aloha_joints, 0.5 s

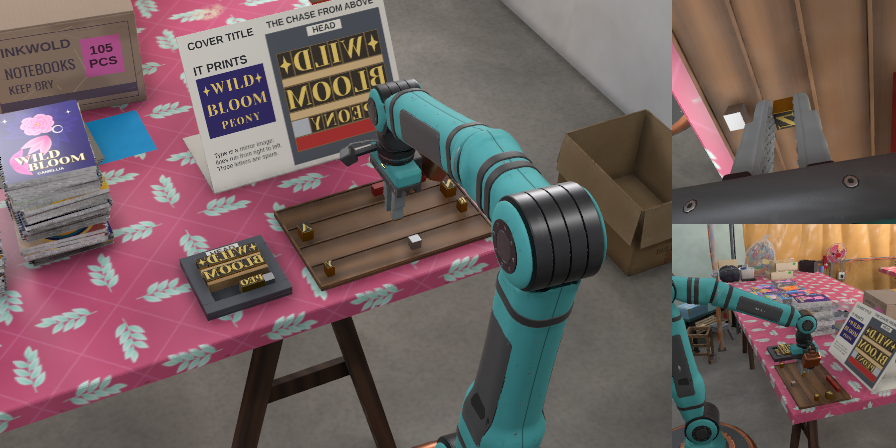R joints 6 -13 124 0 68 84, 501 -44 63, 0 0 -100, 100 1 0, 16. Camera -857 647 1378, 69 -29 -66, -40 -92 -1
[0.099, -0.219, 2.172, -0.001, 1.187, 1.467, 0.15]

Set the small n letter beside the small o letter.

[-0.171, -0.242, 2.173, 0.002, 1.209, 1.732, 0.11]
